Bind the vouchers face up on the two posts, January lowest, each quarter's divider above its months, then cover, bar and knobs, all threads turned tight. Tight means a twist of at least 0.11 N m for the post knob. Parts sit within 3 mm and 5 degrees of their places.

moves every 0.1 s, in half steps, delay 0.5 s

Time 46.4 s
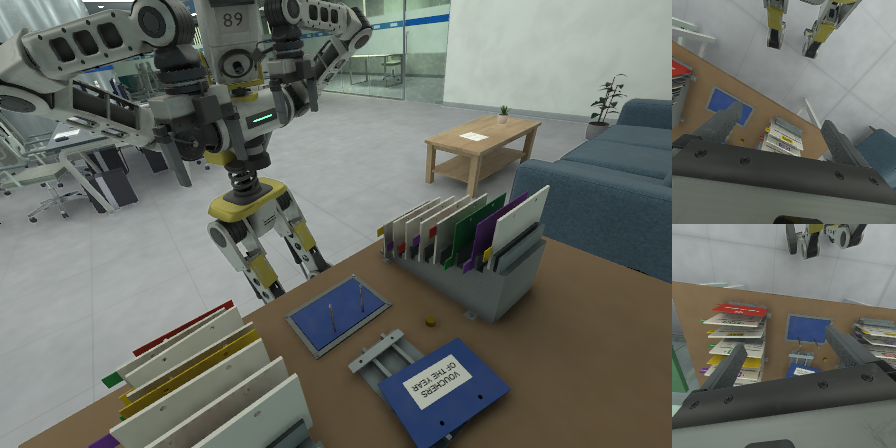C533 R441547374500600500556500583110e370503381 L472544444500600500555500583110e512501503

hold
R500494500 L500494500
R500480500e500482500 L500480500e500482500
R500464500e500464500 L500464500e500464500
R500454500e501454502 L500454500e500456500
R500452500e501456502 L500452500e497456500
R500456500e500458500 L500456500e497458500
R500468500e499462498 L500466500e502462499
R500484500e497474497 L500484500e504474499
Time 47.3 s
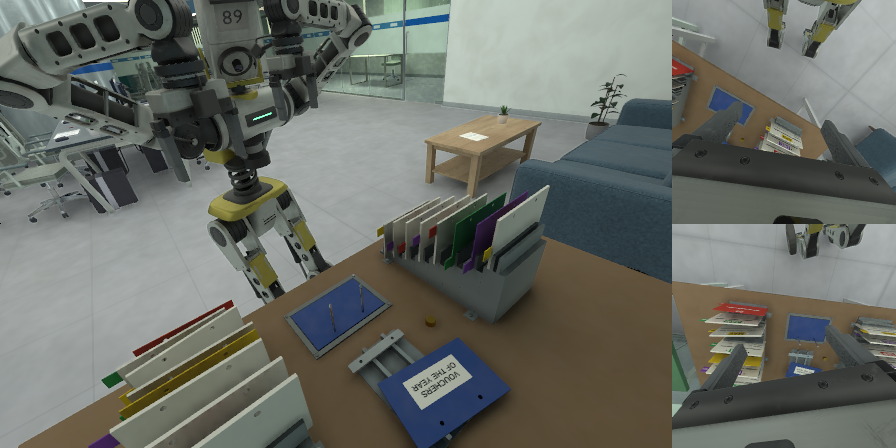C533 R441543374500600500556500583110e370499382 L472539444500600500556500583110e512497503

hold
hold
hold
hold
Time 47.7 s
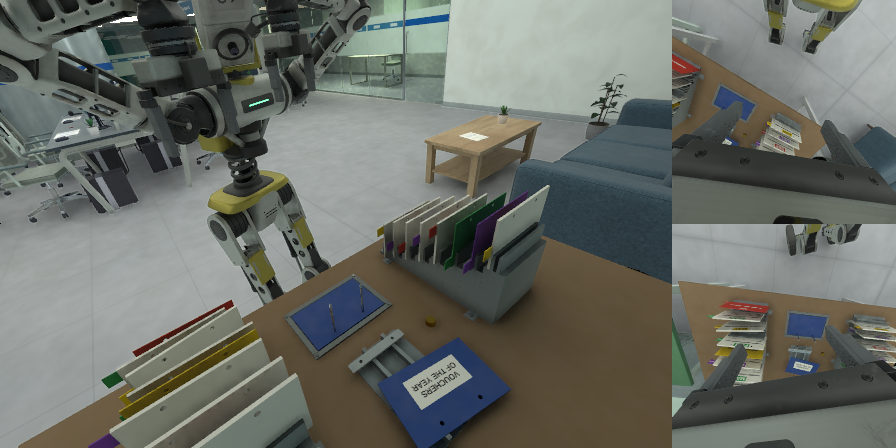C533 R441533374500600500555500583110e370490382 L472529444500600500556500583110e512488503

hold
B500500496
B501500488
B501500478
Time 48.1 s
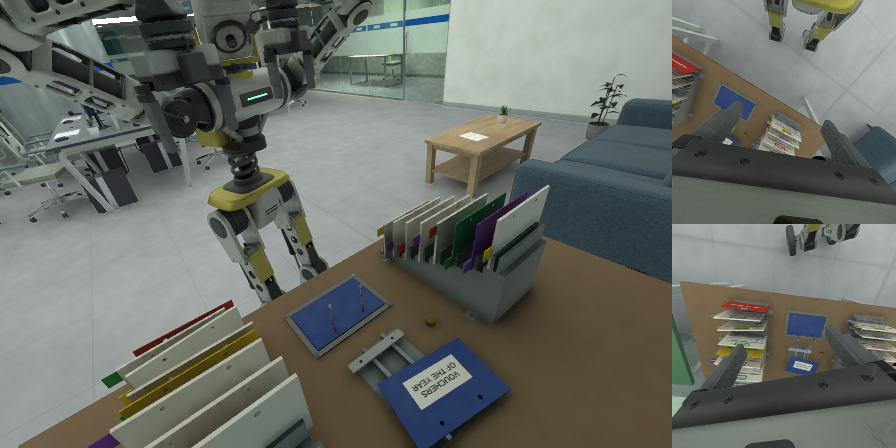C533 R441533374500600500555500583110e370489381 L472529444500600500555500583110e512487503

R499500498 L499500498 B502500467
R497500500 B502500458
B503500450
B503500442
B504500436
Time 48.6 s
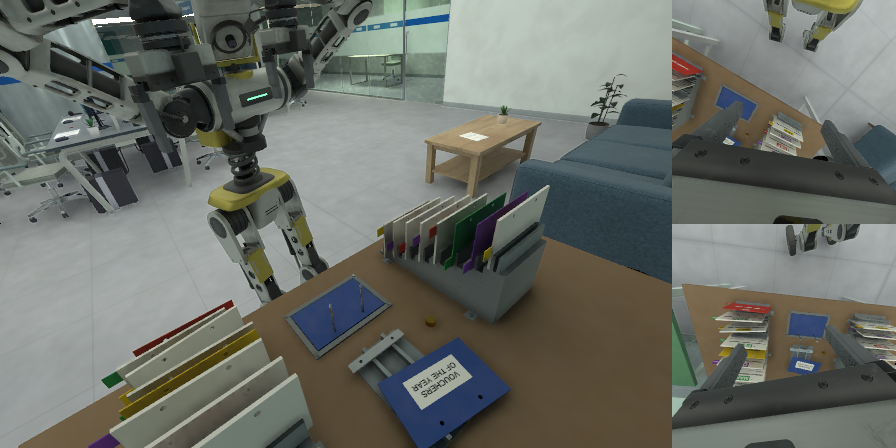C533 R437533373500600500558500581110e366489383 L471529442500600500558500581110e513487500

B504500430
B504499426
R497500500 B504499423
L497500500 B505500422
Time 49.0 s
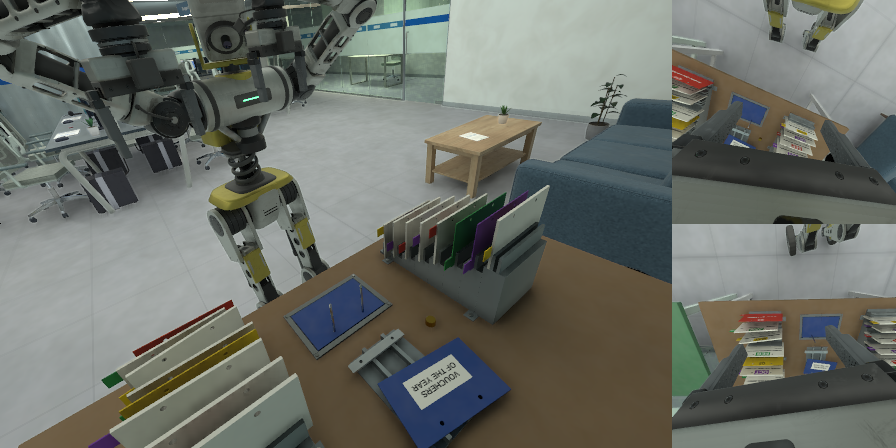C533 R420533371500600500570500571110e352489391 L464529434500600500570500572110e515487485

B505500421
B504500422
B504500425
B504500429
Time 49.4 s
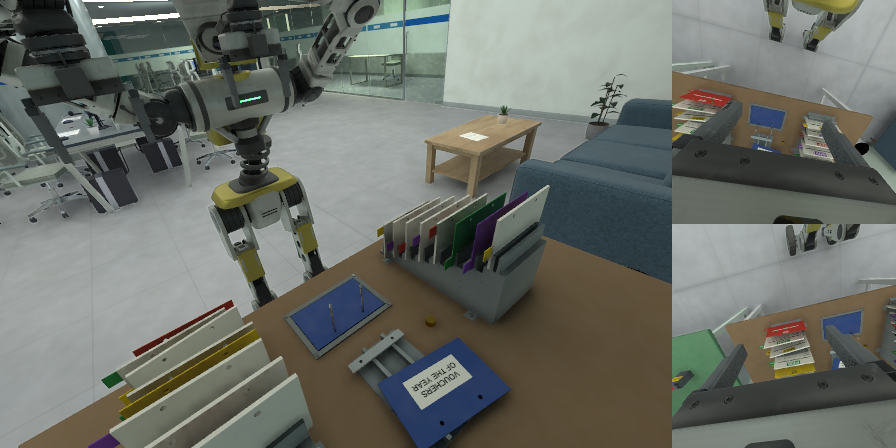C533 R395533372500600500584500554110e333489407 L452529424500600500584500554110e512487462

B504499433
B503499439
R500500500 B503500446
B503500455
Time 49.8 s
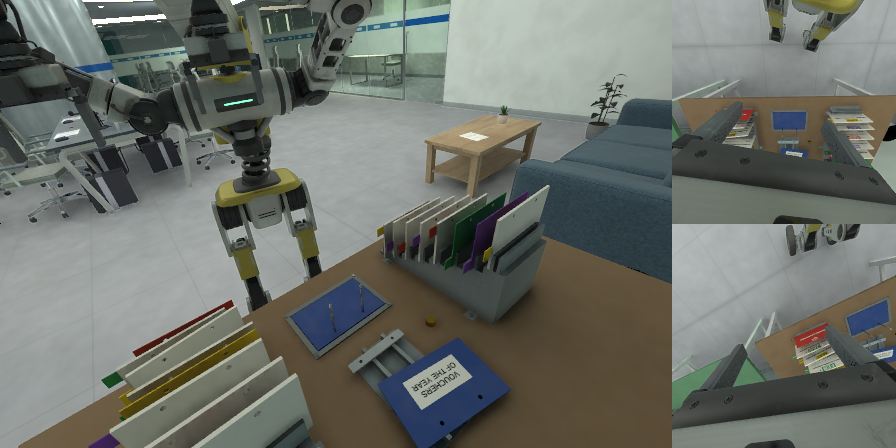C533 R370533380500600500595500532110e318489429 L437529416500600500595500533110e505487439

R504498499 L503500500 B502500464
B501500473
B501500482
R502500499 L503500500
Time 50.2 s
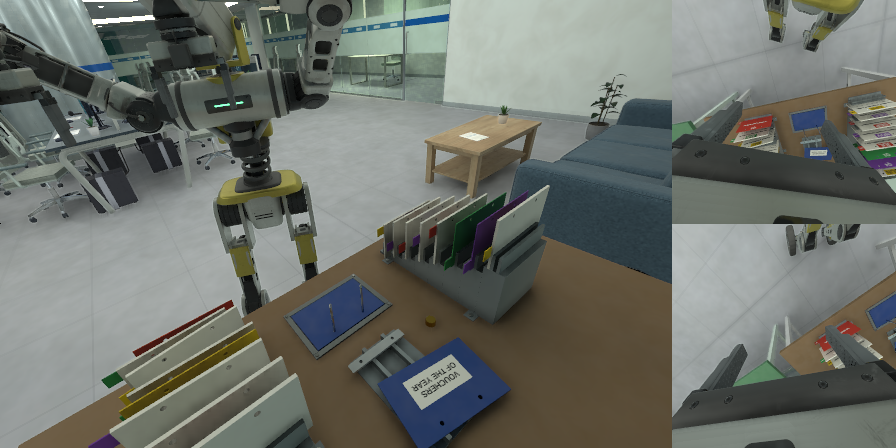C533 R351533390500600500599500514110e309489448 L424529413500600500599500514110e495487422

B508500499
L502500499 B522500501
B537500500
B548500500
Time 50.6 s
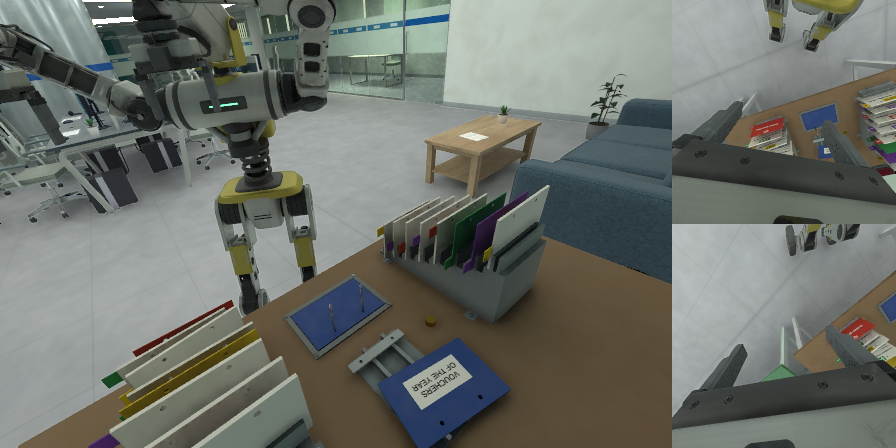C533 R343533396500600500600500505110e307489457 L418529412500600500600500505110e490487415

B552500500
B550500500
B541500500
B527500500
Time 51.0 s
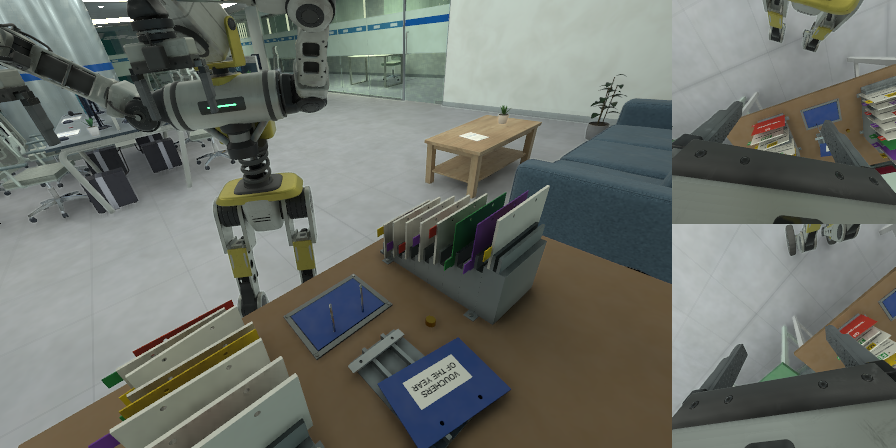C533 R344533387500600500600500505110e307489448 L419529404500600500600500505110e490487406

B510500501
B501500507
B499500519
B502500533
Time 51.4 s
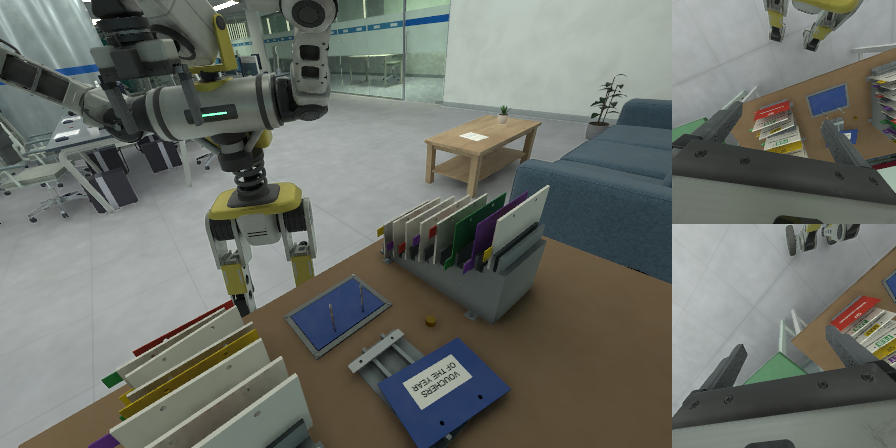C533 R345533365500600500600500505110e309489427 L420529381500600500600500505110e491487385

B504500545
R503500497 L503500497 B506500556
B506501564
B507501570
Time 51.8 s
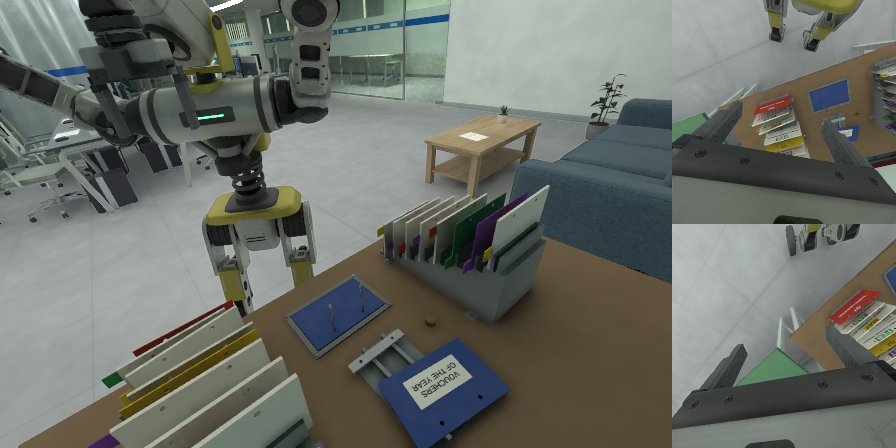C533 R347533361500600500600500508110e309489421 L422529380500600500600500508110e493487384

R502500499 B507500572
B507500573
B506500570
B506501565
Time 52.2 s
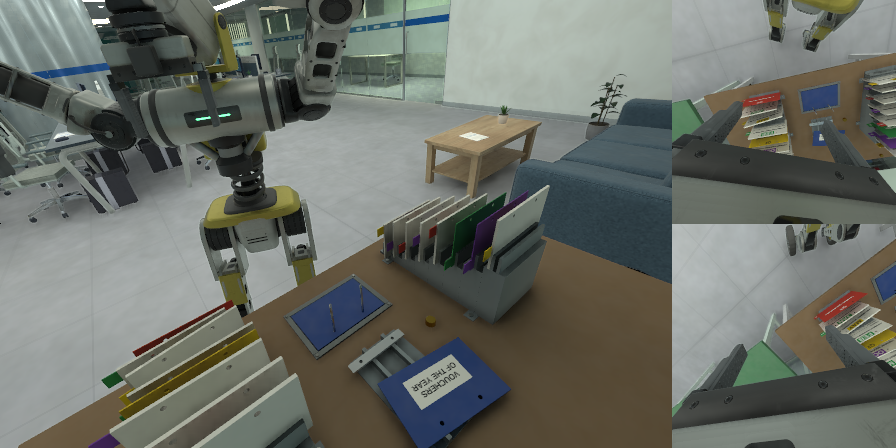C533 R363533347500600500597500524110e316488400 L434529378500600500597500524110e503487394

B505501558
B504500548
B503500536
R496500501 B502500523
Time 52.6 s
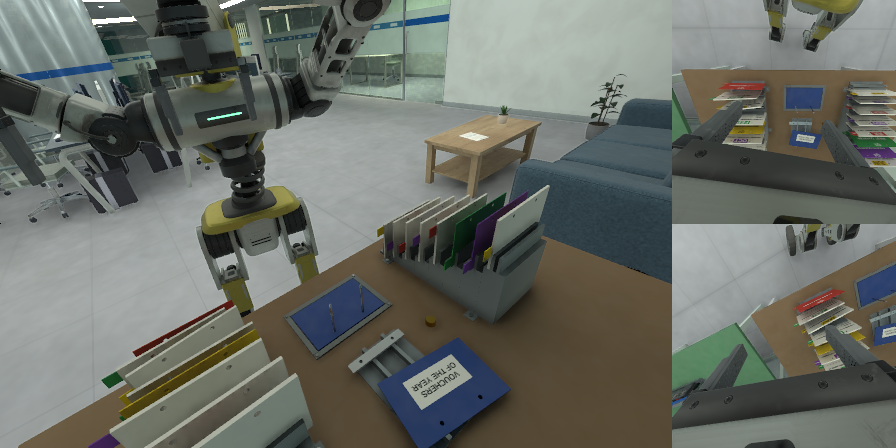C533 R388533333500600500589500545110e330488375 L450529379500600500589500545110e514487410

B501500510
L497500500
hold
hold
